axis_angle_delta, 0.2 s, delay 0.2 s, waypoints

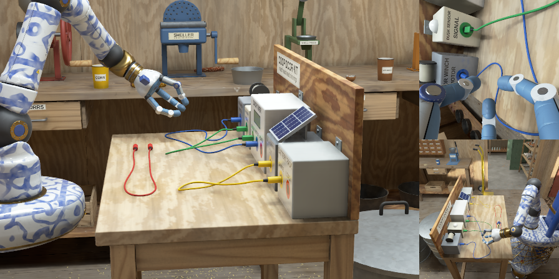R 504 264 99, 76 -28 -58, -46 40 -79, 26, tips 0 -21 147, 18 10 147, -19 11 146. Base. Camera 305 -1695 474, 14 96 -23, 99 -15 -1

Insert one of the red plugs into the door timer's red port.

position: -3.2 2.0 0.0; rotation: 0.45 0.66 0.60 25.5; gripper: 2.6; thumb: 0.0 -0.1 0.0; index: 0.0 0.0 0.0; middle: 0.0 0.0 0.0
base: 0.0 0.0 0.0
